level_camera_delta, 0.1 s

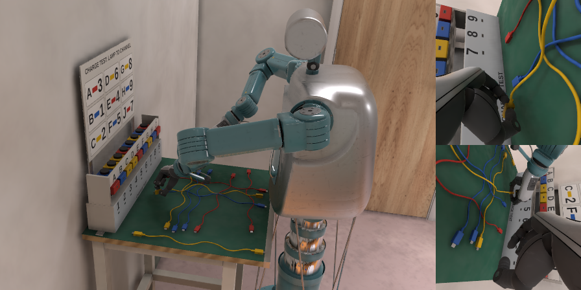R -5 741 1522, -44 82 37, -64 0 -77, 10, tips 18 29 106, 18 64 108, 6 43 74. L -174 823 1290, -51 82 -27, 48 0 -88, 0, tips 17 -35 106, 19 -55 108, 6 -45 63. Base. Camera 847, 2 43 90, 100 -5 0

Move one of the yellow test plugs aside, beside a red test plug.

R500500500500500500499t500500500i499500500m500500500 L498491519500516500501t500496499i500505497m500500500 B500500500
